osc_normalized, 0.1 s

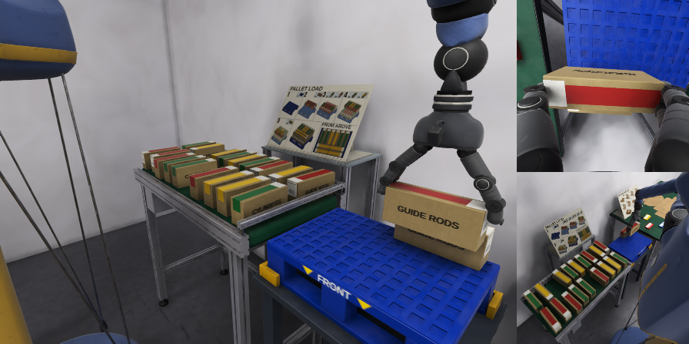R 280 -985 142, 0 0 -100, 44 90 0, 152, tips 0 -97 173, 15 100 172, -15 100 172. Base. Camera -343 -879 372, 87 39 -30, 41 -91 -2

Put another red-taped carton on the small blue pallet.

[0.009, -0.003, -0.098, -0.008, -0.003, -0.014, -1.00, 0.000, 0.000, 0.000, 0.000, 0.000, 0.000, 0.000, 0.000, 0.000, 0.000, 0.000, 0.000]
